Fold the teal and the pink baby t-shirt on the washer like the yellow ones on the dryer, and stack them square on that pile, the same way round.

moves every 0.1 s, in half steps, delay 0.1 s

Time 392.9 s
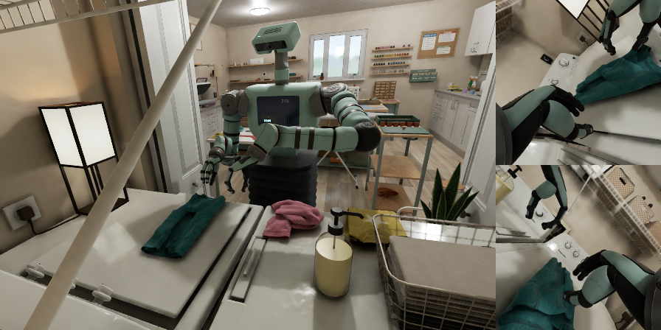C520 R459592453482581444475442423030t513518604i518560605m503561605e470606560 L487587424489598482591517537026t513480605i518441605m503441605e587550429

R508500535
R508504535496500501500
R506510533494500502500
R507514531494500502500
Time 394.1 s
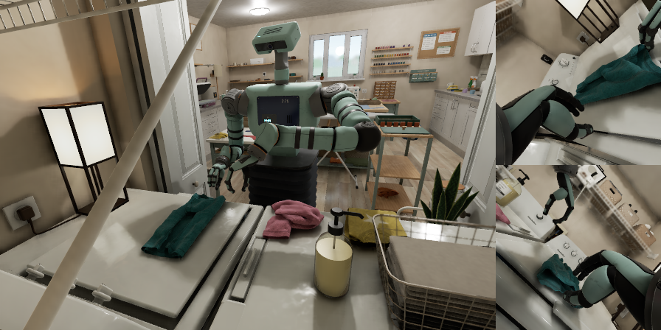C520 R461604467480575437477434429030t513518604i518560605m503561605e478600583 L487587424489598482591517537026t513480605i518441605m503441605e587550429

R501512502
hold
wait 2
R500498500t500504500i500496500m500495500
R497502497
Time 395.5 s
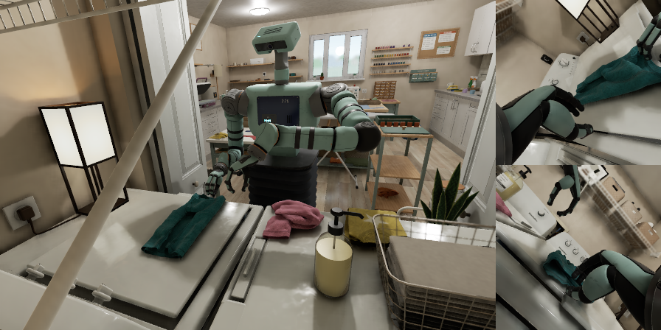C520 R459610463480575437477433429014t513526604i518553604m504554605e477602580 L487587424489598482591517537026t513480605i518441605m503441605e587550429

R499500498
hold
hold
Rt500499500
hold
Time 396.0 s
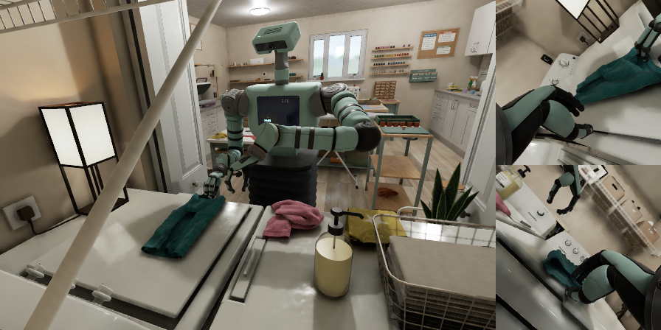C520 R458611462480574436477433429019t513524604i518555605m503556605e477602579 L487587424489598482591517537026t513480605i518441605m503441605e587550429

hold
R501498502
Rt500499500
hold
R501500502
Rt500498500
R501498502
hold
hold
hold
R501500502t500497501
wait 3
R500498497504500499500t500494501i500502500m500502500
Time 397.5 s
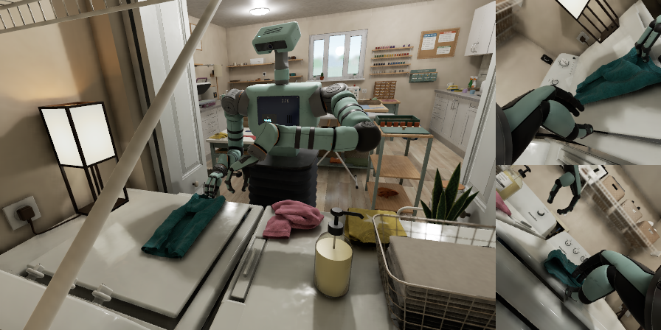C520 R458611462480574436477433429018t513525604i518555605m503556605e477602579 L487587424489598482591517537026t513480605i518441605m503441605e587550429

R502496496512500498500t500493501
R502496496517498496500t500493501
R501496494519498495500t500493501
R499496493521500494500
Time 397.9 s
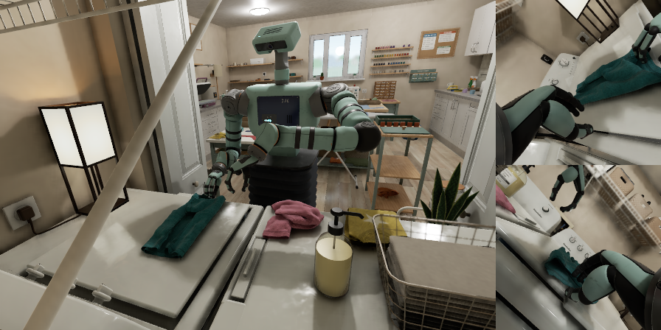C520 R458611461482581443476441423022t512523604i518557605m503557605e473603577 L487587424489598482591517537026t513480605i518441605m503441605e587550429

R501496494522502492500
R501496494525500493500t500494501
R499496493527500492500
R499496493528500490500
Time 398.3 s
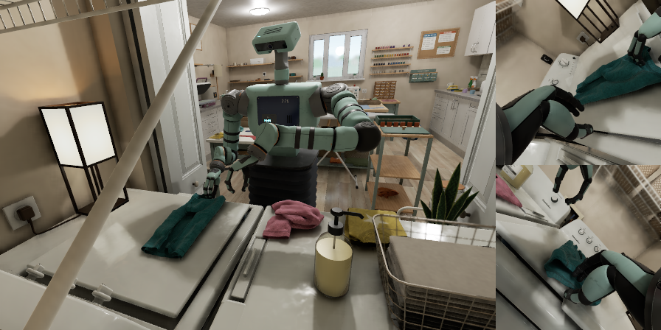C520 R458611460487590459473457414025t512520605i518557605m503557605e469604569 L487587424489598482591517537026t513480605i518441605m503441605e587550429

R501496494528500490500t501497500
R501498494527500492500t501501499e483504447
R501498494525500493500t500504499e472498448
R499498496523500494500
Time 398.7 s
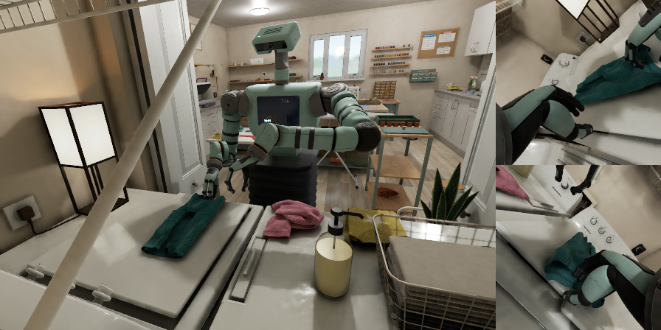C520 R458611459494597478471477407027t513518605i518557605m503557605e467606558 L487587424489598482591517537026t513480605i518441605m503441605e587550429

R500498497519500495500t500503500e485498458
R502500499517500496500e478496466
R499500498515500496500
Re492496483
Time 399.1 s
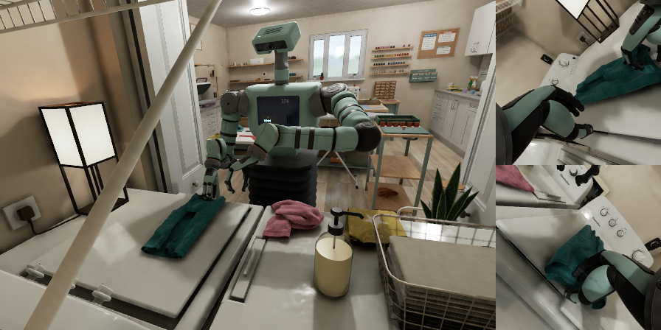C520 R458612458497600493470492405023t513521605i518557605m503557605e463605549 L487587424489598482591517537026t513480605i518441605m503441605e587550429

hold
hold
hold
R501498502
R501502502
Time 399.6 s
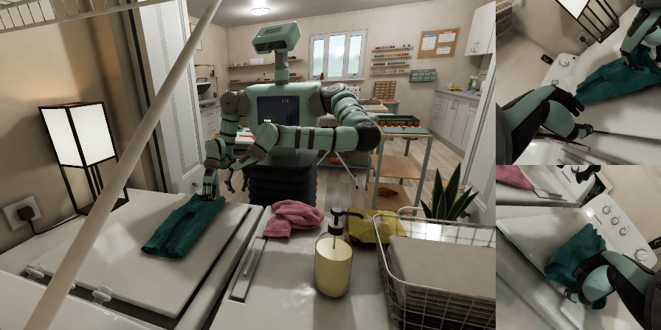C520 R458612458498600495470494405023t513522605i518557605m503557605e462605547 L487587424489598482591517537026t513480605i518441605m503441605e587550429

R501502502
R501502502
hold
R501500502
